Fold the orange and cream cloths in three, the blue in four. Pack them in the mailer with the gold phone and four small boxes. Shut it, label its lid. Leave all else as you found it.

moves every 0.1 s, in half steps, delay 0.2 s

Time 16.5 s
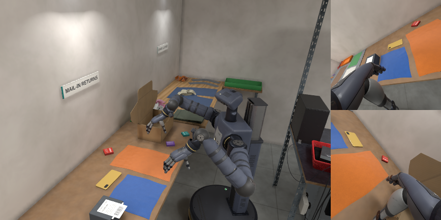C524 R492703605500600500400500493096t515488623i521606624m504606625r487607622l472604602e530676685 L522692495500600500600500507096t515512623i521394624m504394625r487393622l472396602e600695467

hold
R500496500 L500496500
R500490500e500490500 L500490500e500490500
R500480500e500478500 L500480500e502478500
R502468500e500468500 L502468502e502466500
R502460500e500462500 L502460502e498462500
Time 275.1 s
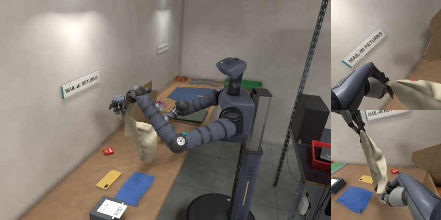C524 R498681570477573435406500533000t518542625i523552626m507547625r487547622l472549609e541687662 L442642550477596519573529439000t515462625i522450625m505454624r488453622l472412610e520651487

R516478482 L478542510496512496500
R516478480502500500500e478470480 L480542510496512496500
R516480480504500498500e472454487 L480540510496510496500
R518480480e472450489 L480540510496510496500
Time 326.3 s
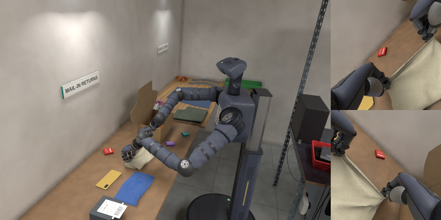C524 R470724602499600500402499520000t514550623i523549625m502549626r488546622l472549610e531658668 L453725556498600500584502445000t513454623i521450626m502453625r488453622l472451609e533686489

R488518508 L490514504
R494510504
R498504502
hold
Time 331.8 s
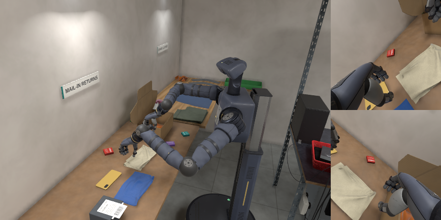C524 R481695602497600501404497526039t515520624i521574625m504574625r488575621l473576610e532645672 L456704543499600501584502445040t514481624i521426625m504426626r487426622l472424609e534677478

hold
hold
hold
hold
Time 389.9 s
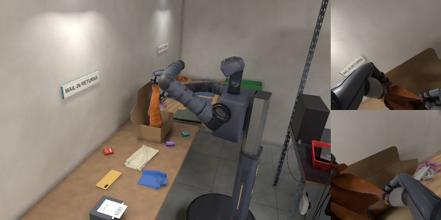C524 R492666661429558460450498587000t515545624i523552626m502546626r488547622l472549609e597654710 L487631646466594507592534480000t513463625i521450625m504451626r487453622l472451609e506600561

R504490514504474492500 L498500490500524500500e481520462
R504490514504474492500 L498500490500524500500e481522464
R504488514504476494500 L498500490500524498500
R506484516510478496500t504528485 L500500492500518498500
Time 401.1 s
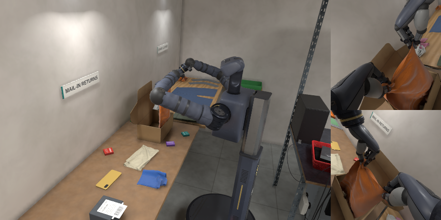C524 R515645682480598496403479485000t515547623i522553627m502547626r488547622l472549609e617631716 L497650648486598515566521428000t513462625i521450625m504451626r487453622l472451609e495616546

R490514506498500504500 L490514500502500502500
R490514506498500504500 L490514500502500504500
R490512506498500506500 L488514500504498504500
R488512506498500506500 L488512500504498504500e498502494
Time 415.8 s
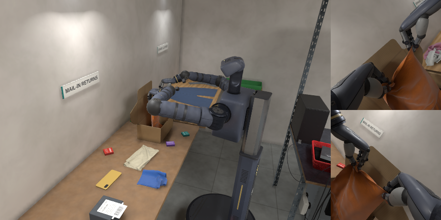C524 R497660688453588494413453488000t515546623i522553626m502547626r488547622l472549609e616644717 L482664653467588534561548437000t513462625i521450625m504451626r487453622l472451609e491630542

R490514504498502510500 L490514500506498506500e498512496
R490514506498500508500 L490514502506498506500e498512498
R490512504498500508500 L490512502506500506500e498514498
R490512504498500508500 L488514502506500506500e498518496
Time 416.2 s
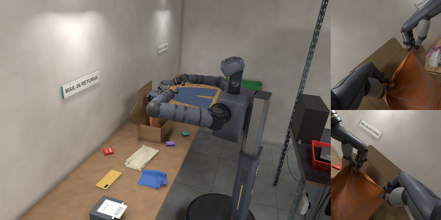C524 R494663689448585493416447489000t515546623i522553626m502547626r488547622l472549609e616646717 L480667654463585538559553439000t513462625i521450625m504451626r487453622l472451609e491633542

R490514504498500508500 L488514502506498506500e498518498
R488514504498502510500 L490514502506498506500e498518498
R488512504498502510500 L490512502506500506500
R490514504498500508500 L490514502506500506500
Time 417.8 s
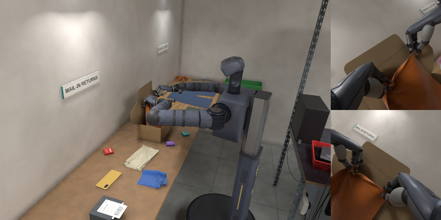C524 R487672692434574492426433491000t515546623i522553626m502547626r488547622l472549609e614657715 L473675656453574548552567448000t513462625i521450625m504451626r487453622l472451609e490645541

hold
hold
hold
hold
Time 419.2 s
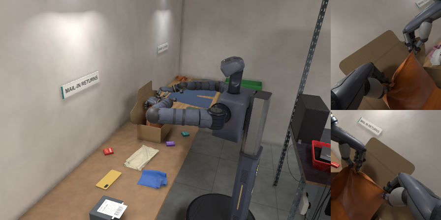C524 R492676690444583493418444490000t515546623i522553626m502547626r488547622l472549609e616655716 L478679655460582540558557441000t513462625i521450625m504451626r487453622l472451609e490642543

R514512494502500488500 L514512496492500492500
R514512496502500488500 L514512496492500492500
R514512496502500488500 L514512496490500492500
R514510494502498488500 L514510496490502490500
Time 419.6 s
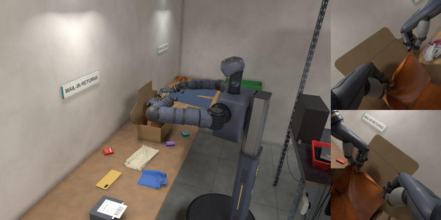C524 R495679688452587494413451489000t515546623i522553626m502547626r488547622l472549609e616652717 L481682653466587535561549437000t513462625i521450625m504451626r487453622l472451609e490640543

R514512494502498488500 L514510496492502490500
R514512494502500488500 L514512494492500492500
R516512494502500488500 L514512494490500492500
R516510494502498488500 L516512494490502492500
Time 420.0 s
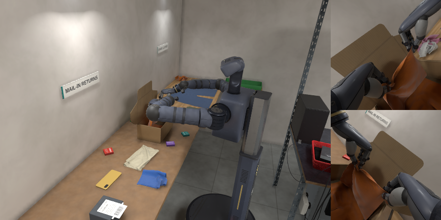C524 R499682687460591495409459488000t515546623i522553626m502547626r488547622l472549609e616651717 L484685652472591529563541434000t513462625i521450626m504451626r487453622l472451609e490639544

R516510494502498488500 L516512494492502492500
R516512492502498488500 L516512494492500492500
R516512494502498488500 L516512494490500490500e502486510
R514512494502500488500 L516512496490500490500
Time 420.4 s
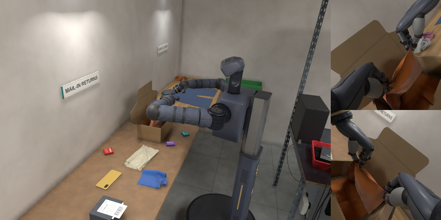C524 R502684686468595496406468487000t515547623i522553627m502547626r488547622l472549609e616649717 L488687651477595523565532431000t513462625i521450626m504451626r487453622l472451609e490638545

R516512494504500488500 L516512496490502492500
R516510494504498486500 L516512494492502492500
R514510494502498486500 L516512494492500492500
R514512494502500488500 L516512494490500492500
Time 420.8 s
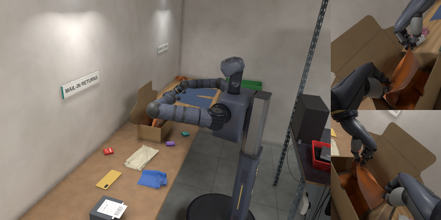C524 R507687684478598498404478485000t515547623i522553627m502547626r488547622l472549609e616648717 L492691650485598516566522428000t513462625i521450626m504451626r487453622l472451609e491636547

R516512494502500488500 L516512494490502492500
R516512494502498488500 L516512494492502490500
R516512492502498488500 L516512494492500490500
R514512492502498488500 L516512494490500492500
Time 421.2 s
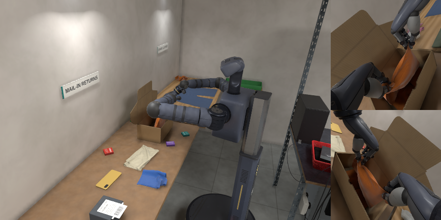C524 R510690683487599498402487485000t515547623i522553627m502547626r488547622l472549609e615648717 L496693648491599509567513427000t513462625i521450626m504451626r487453622l472451609e491636549

R514512494502498488500 L516512494490500492500
R516512496502498488500 L514512496490502492500
R516510494502500488500 L514512496492502492500
R510506496502500492500 L510508496
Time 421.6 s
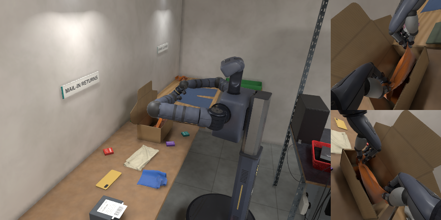C524 R513693681496600499401496483000t515547623i522553627m502547626r488547622l472549609e613647716 L500696647497600502567504426000t513462625i521450626m504451626r487453622l472451609e491636551

L504502496498500498500
L500500498
hold
hold
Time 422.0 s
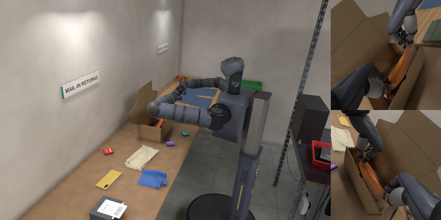C524 R515694681499600500401499483000t515547623i522553627m502547626r488547622l472549609e613647716 L501697646500600500567500425000t513462625i521450626m504451626r487453622l472451609e491637551

hold
R500506500500500498500e498492500 L500506498
R500514500 L500514498498500498500
R498516500500500498500 L500516498
R498516500500500496500 L500516500498500498500e500502504
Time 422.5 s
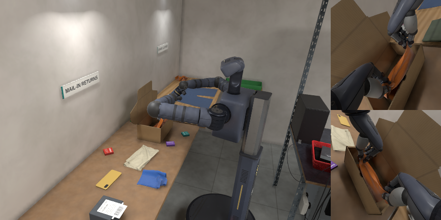C524 R515695681500600500401500484000t515547623i522553627m502547626r488547622l472549609e612646716 L501698646500600500567500425000t513462625i521450626m504451626r487453622l472451609e491637551

R500514500 L500516500e500500504
R500514500502500498500 L500516498498500498500
R500516500502500498500 L500514498
R500514500 L498514498498498500500
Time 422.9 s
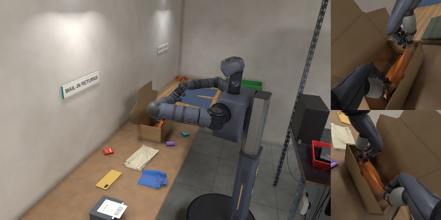C524 R515699681502600500401502484000t515547623i522553627m502547626r488547622l472549609e611647716 L501702646502600498566498425000t513462625i521450626m504451626r487453622l472451609e491638552

R496512502500498500500 L494512498
R490508502498498504500 L492510500502500502500
R488506502498500506500 L488508500504502504500
R488506502500500506500 L486508500504502504500
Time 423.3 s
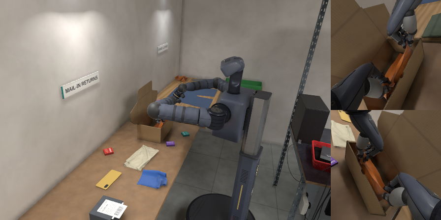C524 R513701681502600500402502483000t515547623i522553627m502547626r488547622l472549609e611648716 L500704646501600498567498426000t513462625i521450626m504451626r487453622l472451609e491640552

R488506502500498506500 L486506500504500504500
R486508504498498506500 L488508500504500506500
R486506504498500506500 L488508500506502506500
R488506502500500506500 L488508500506502504500
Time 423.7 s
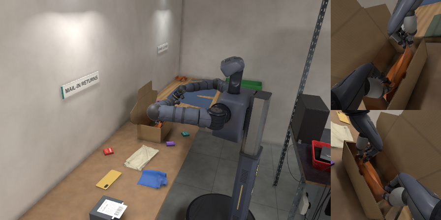C524 R510703682497600499402497482000t515547623i522553627m502547626r488547622l472549609e610650715 L497706646498600502566503425000t513462625i521450626m504451626r487453622l472451609e491641551

R488506502500498506500 L488508500504500504500
R488508502498498506500 L488506500504500504500
R488506504498500506500 L488506500504500504500
R488506504498500506500 L486508500504500504500
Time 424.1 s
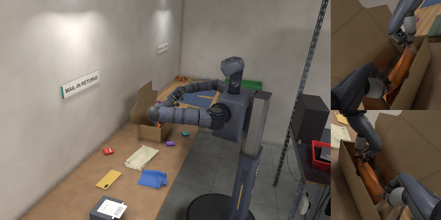C524 R508705682493600499402493482000t515547623i522553627m502547626r488547622l472549609e610652715 L495708647495600505565507425000t513462625i521450626m504451626r487453622l472451609e491643549

R488508502500500506500 L488510500504500504500
R488512502500500504500 L488510500
R488512504500500504500 L488510502502500502500
R488510504498500504500 L488512502504500502500
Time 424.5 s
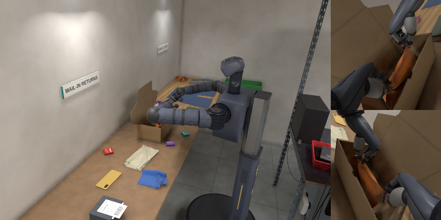C524 R505706682489599498402489482000t515547623i522553627m502547626r488547622l472549609e609653715 L492709647493599508565511425000t513462625i521450626m504451626r487453622l472451609e491645548

R488510502498498504500 L490512502504500502500
R490510502500498504500 L488512500502500504500
R490510502500500504500 L488510500502500504500
R488510504 L488510502
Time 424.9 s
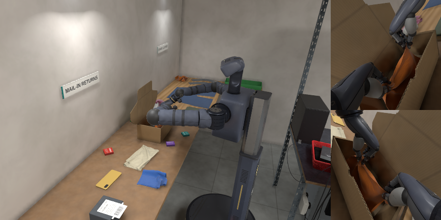C524 R502709683486599497403486481000t515547623i522553627m502547626r488547622l472549609e608656714 L489712648491599510565514425000t513462625i521450626m504451626r487453622l472451609e491648548

R488512504500500504500 L488510502502500502500
R488512502500500504500 L490512500504500502500e500502498
R488512502498500504500 L490512500504500502500e500504496
R490510502498500504500 L488510502502500504500
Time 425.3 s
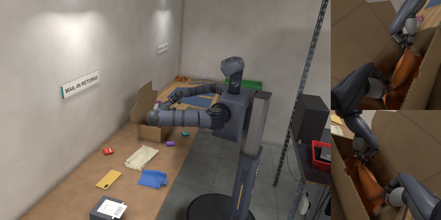C524 R500711684484599497403484482000t515547623i522553627m502547626r488547622l472549609e607657713 L487714648489599512565516425000t513462625i521450626m504451626r487453622l472451609e491649548

R490510502500500504500 L488510502502500502500
R488510504500500504500 L490510502504500502500
R488510504 L488510500
R488510502500500504500 L488510500502500502500
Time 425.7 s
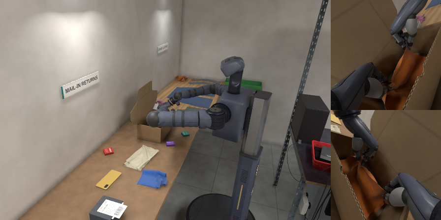C524 R497714684481598497403481482000t515546623i522553627m502547626r488547622l472549609e605659713 L484716649488598514564519426000t513462625i521450626m504451626r487453622l472451609e491650547

R488512502500500504500 L488510500502500504500
R490510502498500504500 L490510500502500504500
R494506502 L494506500502500502500
L498502500
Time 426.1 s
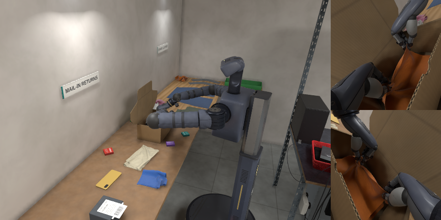C524 R494716685479598496404478482000t515546623i522553627m502547626r488547622l472549609e603661711 L482719649485598516564522426000t513462625i521450626m504451626r487453622l472451609e491653547

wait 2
L500500500
hold
R496502502 L496504500
R492508502 L492510500
R490510502 L492512500
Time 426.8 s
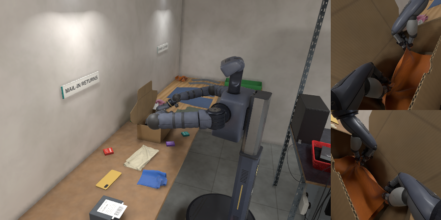C524 R494717685478598496404478482000t515546623i522553627m502547626r488547622l472549609e603661711 L481719650485597517564522426000t513462625i521450626m504451626r487453622l472451609e491654547

R490510504 L492512502
R490510504 L492510502
R490510504 L492510500
R490508502 L492512500
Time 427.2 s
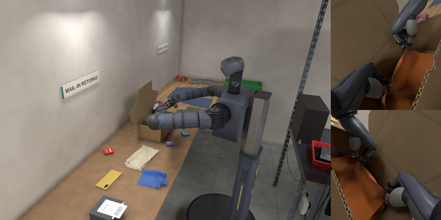C524 R492719686478598496404478482000t515546623i522553627m502547626r488547622l472549609e601662710 L480722650485597517564522426000t513462625i521450626m504451626r487453622l472451609e491655547

R490508502 L492512500
R490510504 L492512500
R490510504500500502500 L492510502
R490510504 L492510502
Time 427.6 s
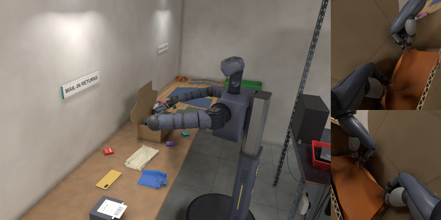C524 R489721686478598496404478482000t515546623i522553627m502547626r488547622l472549609e599664709 L477724650485597517564522426000t513462625i521450626m504451626r487453622l472451609e492657548

R490508504 L492510500
R494506502 L494506500
hold
L500500498
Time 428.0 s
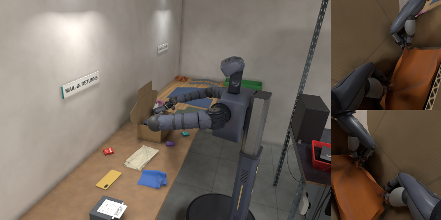C524 R487723687478597496404477482000t515546623i522553627m502547626r488547622l472549609e597665708 L476726651485597517564522426000t513462625i521450626m504451626r487453622l472451609e492658548

hold
hold
Rt504526486m503492495 Lm501509495
Rt503516492i498487495m502497497r500504500l499504501 Lt504477489i499511495m501503496r500495501l499496500
